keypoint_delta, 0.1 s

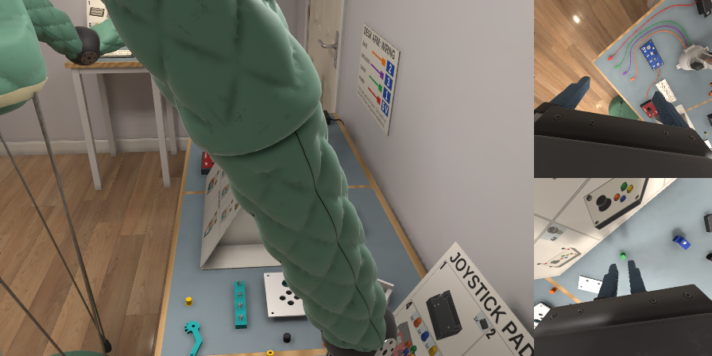R 110 635 397, 0 100 0, -27 0 -96, 19. L -148 383 1672, 1 100 2, 70 1 -71, 110. Base. Camera 1503, 0 49 87, 100 0 0

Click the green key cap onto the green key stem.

R500516500500500500500500500 L501501500500499501500499501 B500500500
